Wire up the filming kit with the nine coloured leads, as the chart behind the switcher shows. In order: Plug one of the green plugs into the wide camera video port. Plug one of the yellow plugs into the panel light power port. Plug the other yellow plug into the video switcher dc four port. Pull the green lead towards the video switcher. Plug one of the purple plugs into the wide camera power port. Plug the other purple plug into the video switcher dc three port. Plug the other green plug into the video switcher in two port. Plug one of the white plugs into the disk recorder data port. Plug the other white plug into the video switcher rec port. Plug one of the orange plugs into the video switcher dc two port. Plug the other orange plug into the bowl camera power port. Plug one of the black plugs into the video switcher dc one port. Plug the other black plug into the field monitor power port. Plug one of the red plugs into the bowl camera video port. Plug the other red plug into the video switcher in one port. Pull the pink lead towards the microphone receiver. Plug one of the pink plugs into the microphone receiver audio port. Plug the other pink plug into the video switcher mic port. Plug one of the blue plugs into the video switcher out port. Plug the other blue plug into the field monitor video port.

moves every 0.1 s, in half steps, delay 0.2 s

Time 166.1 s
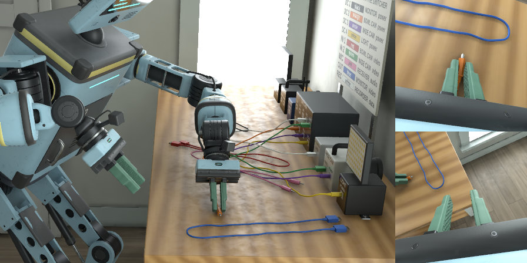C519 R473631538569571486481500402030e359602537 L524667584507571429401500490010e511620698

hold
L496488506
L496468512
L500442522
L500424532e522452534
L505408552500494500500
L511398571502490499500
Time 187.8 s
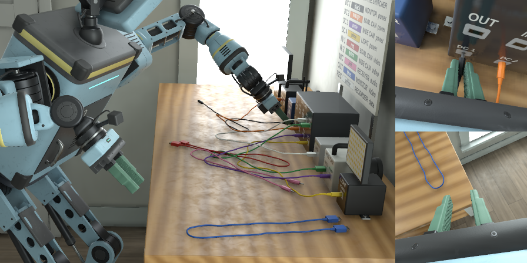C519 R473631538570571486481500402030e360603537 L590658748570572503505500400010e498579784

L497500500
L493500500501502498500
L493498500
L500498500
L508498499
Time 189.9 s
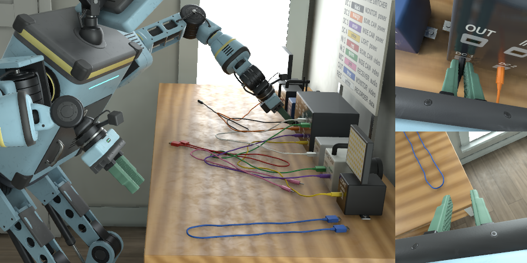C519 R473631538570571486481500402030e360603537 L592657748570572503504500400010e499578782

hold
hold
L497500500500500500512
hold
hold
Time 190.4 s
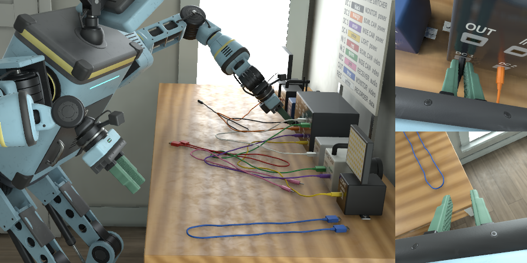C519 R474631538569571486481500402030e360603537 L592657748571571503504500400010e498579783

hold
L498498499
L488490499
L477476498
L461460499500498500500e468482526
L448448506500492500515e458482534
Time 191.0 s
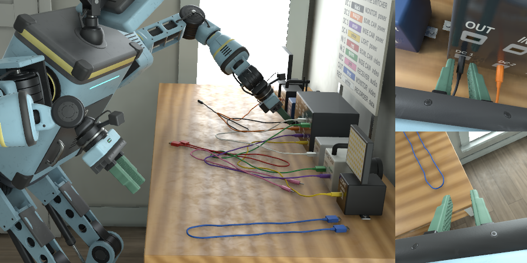C519 R474631538569571486481500402030e360603537 L590656748571571503504500400022e496578786

L436440532500472500500e449488542
L429438559500452500500e446492542
L426440580499438502500
L426450590500430503500
L424468593500426503500
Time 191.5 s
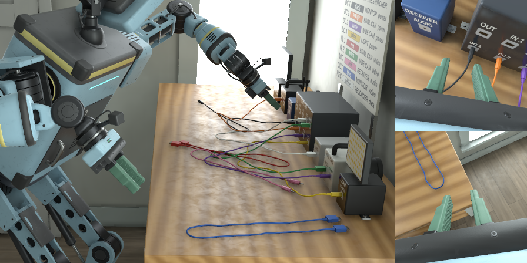C519 R474631538570571486481500402030e360603537 L576643755569570517523500403037e485575794

L420486595502424501500e480494510
L419498597503422502500
L420500595503422502500
L418502591500424503500
L416502590500424503500e479500512
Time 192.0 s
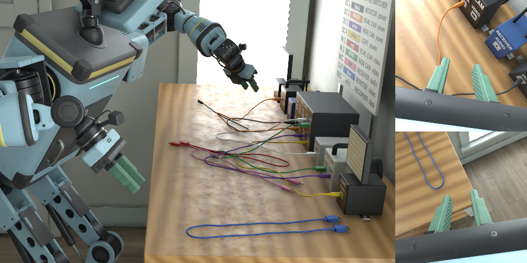C519 R473631538570571486481500402030e360603537 L555635779544571555578500438037e477575799

L416508587500424503500e480474500
L417514585503424502500e482470497
L423520577503430502500e488470493
L431526566502440501500e491480496
L448530551502452501500e493496502
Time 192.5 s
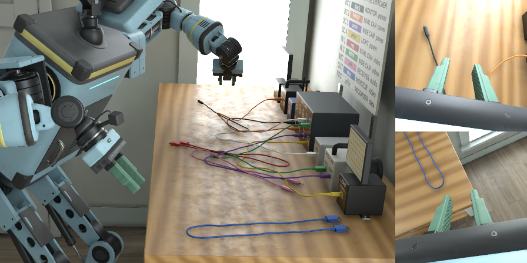C519 R473631538569571486481500402030e360603537 L530637804494571570600500508037e471572801

L462534534500466500500
L477532521500480500500
L490526510500490500500
L495514504
hold
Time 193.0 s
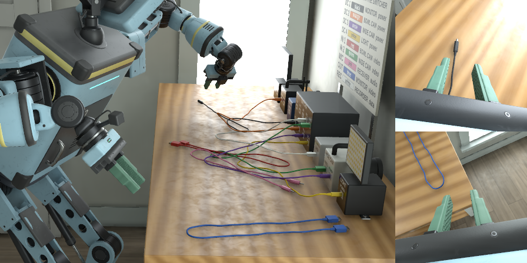C519 R474631538570571486481500402030e360603537 L520645814472571565592500540037e470572802

hold
hold
L496508509500500500488
L489518522500498500500
L478530536
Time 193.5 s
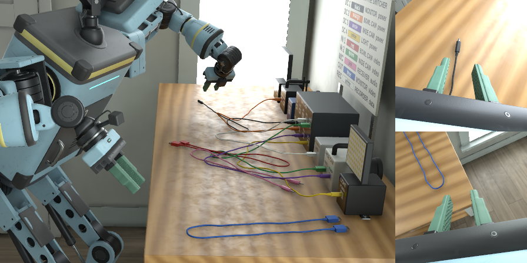C519 R473631538569571486481500402030e360603537 L519646814471571564591500541037e471573802

L471538546499498502500
L472548549
L474552545500498500500
L479550535
L486542522
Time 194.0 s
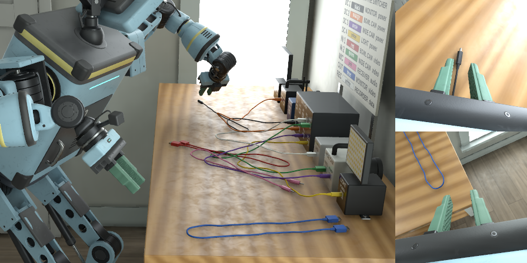C519 R473631538570571486481500402030e360603537 L513655824470571564590501543025e468573803

L493530512
L496518505
L499510502
L499510502499500502474
hold
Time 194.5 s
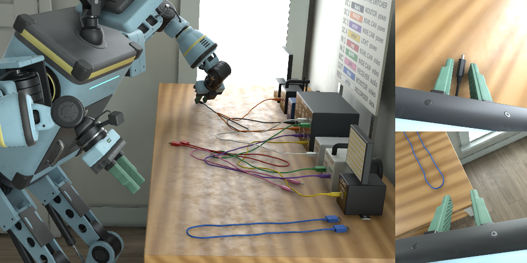C519 R473631538570571486481500402030e360603537 L510664830470571564590500543025e469577804

hold
hold
hold
hold
hold
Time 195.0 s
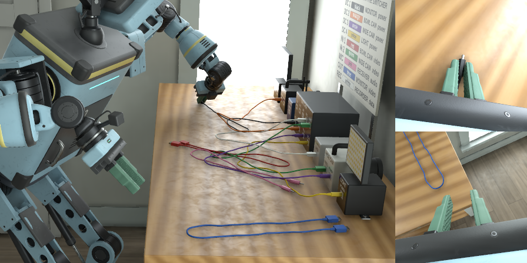C519 R473631538569571486481500402030e360603537 L510664830470570564590500543010e469577804

hold
L496496495
L500478490
L506448485
L513424480500502500500
L524402478501512498500
L531388481500522500500e470444483
L538380486500534500500e461442481
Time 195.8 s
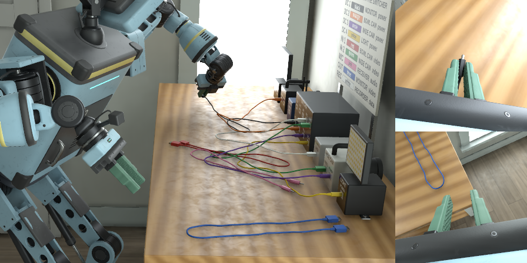C519 R474631538569571486481500402030e360603537 L511654827470571564590500543010e467571803

L544382490500544500500
L554386490501556498500
L564396488501564498500
L568418486500570500500
L573440482500574500500
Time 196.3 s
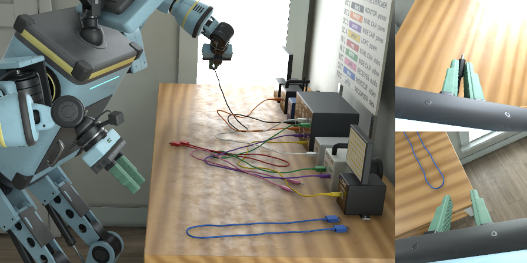C519 R473631538569571486481500402030e360603537 L522623823493571570600500509010e457556798

L573470479501576498500
L571488478501578498500
L569500474498578499500
L569506474498576499500
L569524471500578497500
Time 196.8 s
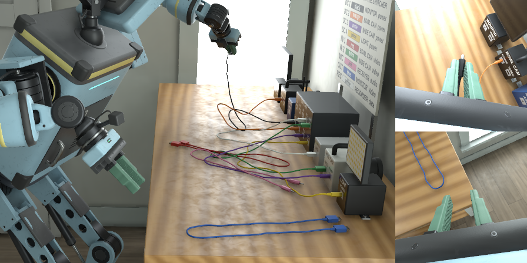C519 R473631538569571486481500402030e360603537 L541610818539571559583501445010e446556800

L566542472500576497500
L557544473500570500500
L551536475500564500500
L544522478501556498500
L536508482501548498500
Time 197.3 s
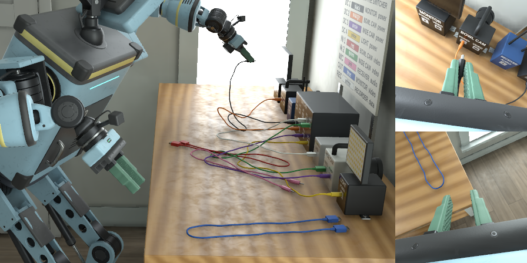C519 R473631538569571486481500402030e360603537 L558617812567571521529500404010e446568807

L528500486501538498500
L521498488500530500500
L512500494500518500500
hold
hold
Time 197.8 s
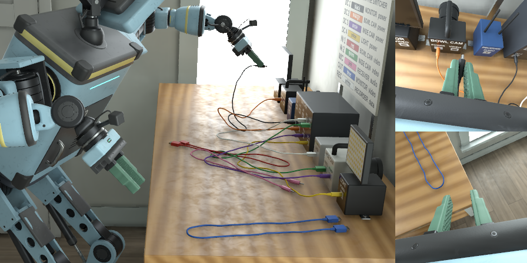C519 R473631538569571486481500402030e360603537 L568620807570571490487500401010e453583811

hold
hold
B501501502
B504506509
B509515520
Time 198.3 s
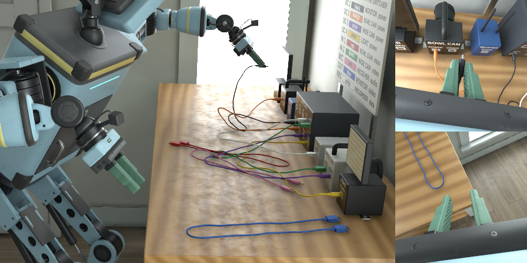C519 R474631538570571487481500402030e360603537 L568620808570570490486500401010e453583811

B513523531
L505506504 B517529539
B518531542
B518530541
B516527537
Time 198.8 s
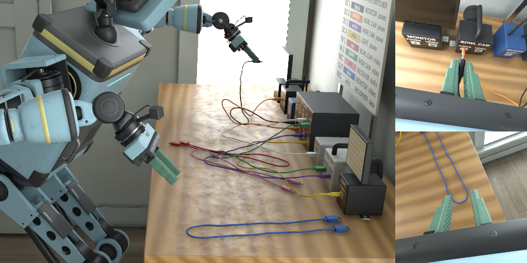C519 R501631557571571495493500400030e387603542 L563620835571570498497500400010e448583826

B513521530
B508513519
B503505508
L496494496503500500500
hold
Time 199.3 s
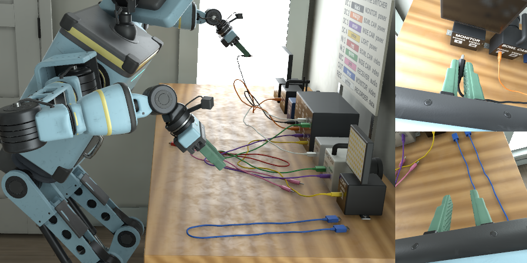C519 R521631575571571501502500400030e409603549 L557620858571570504506500400010e444583837

hold
hold
hold
hold
hold
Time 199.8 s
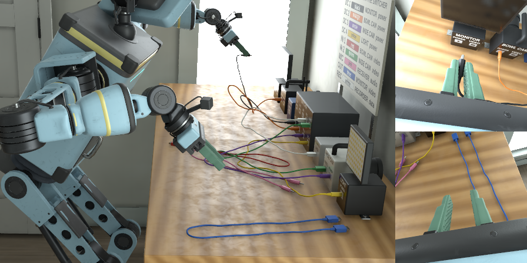C519 R520631574571571501502500400030e409603549 L556620857571571505506501400010e443583837

hold
L501502501
L506516500
L511532501
L520554501
L530572503
L538594504
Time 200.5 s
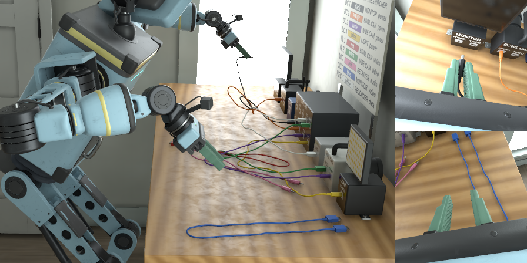C519 R520631574571571501502500400030e409603549 L558623857571570505506501400010e445584837

L546606504
L552598502497500500500
L555578502
L551556503500498500500
L542538503
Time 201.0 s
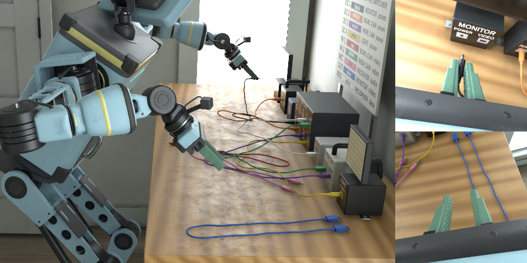C519 R520631574571571501502500400030e409603549 L569647858571571504506500400010e457595838

L533524501
L521516500
L511506501
hold
L500500500
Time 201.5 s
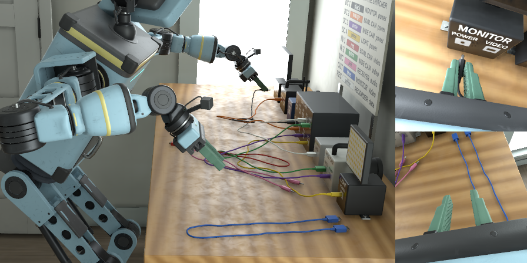C519 R520631574571571501502500400030e409603549 L579657858570571505507500400010e468608835

hold
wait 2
L509496508500502500500
L519494512
L521496508
L518498503
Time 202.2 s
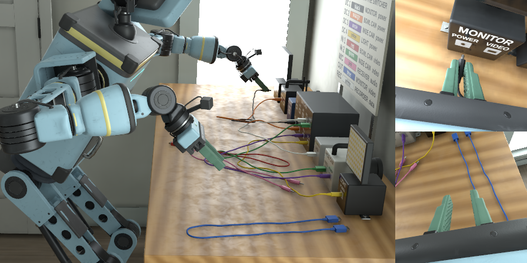C519 R520631574571571501502500400030e409603549 L581657859570571504506500400010e470610835

L517500501499500499500
L517500501
hold
hold
hold
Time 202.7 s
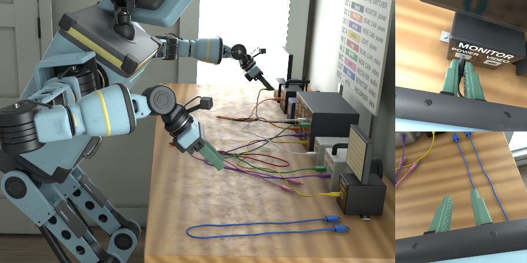C519 R520631574571571501502500400030e409603549 L585656860571571503505499400010e474613833

L511502504
L517502504
L521502503
L522502504
L520502504
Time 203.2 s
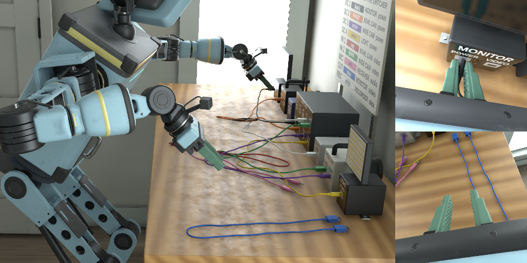C519 R520631574571571501502500400030e409603549 L586656860570571503505499400010e476614832

L517502504
L511502504
L505502503
L500502503
L497502503
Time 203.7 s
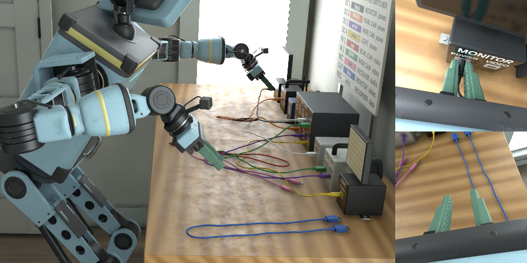C519 R520631574571571501502500400030e409603549 L586656860570572503505499400010e476614832

hold
hold
L497502503
L496502501
hold
hold
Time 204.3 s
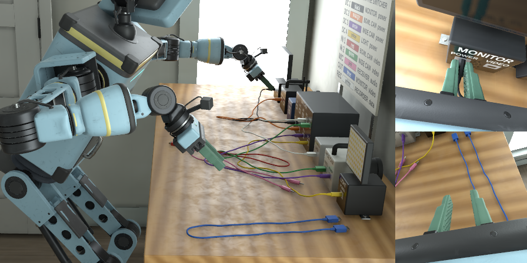C519 R520631574571571501502500400030e409603549 L586656860571570503505499400010e475613832

L494502502501500501500
E498500
E483500
E455500
E420500
E389500
E367500
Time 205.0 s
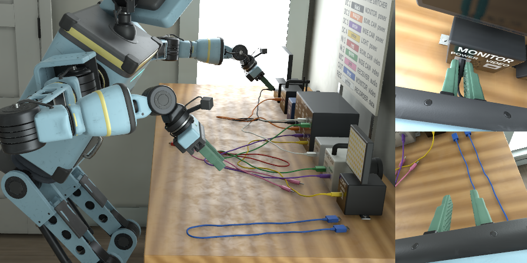C519 R520631574571571501502500400030e409603549 L586656860572570503505500400010e475613833

E359500
E365500
E386500
E418500
hold
